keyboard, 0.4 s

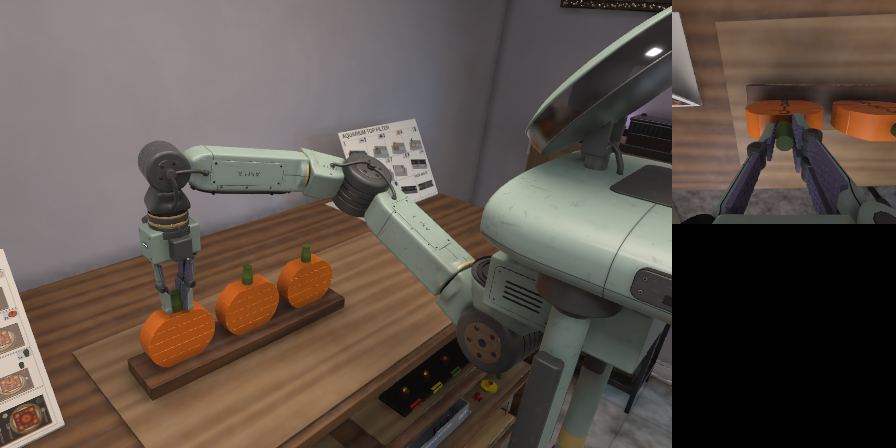R -256 494 738, 0 100 0, 73 0 68, 20. Base. Camera 654, 2 41 91, 100 -6 0

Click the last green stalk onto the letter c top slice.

> z40
